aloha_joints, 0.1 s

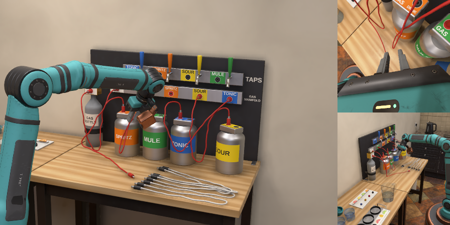R joints 42 7 92 35 80 92, 654 -358 994, 40 40 -83, 66 -75 -4, 24. Camera -1212 -557 1493, 97 2 -24, 3 -100 3
[0.725, 0.129, 1.601, 0.609, 1.399, 1.599, 0.22]

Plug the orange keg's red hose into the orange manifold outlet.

[0.694, 0.101, 1.618, 0.408, 1.412, 1.678, 0.22]
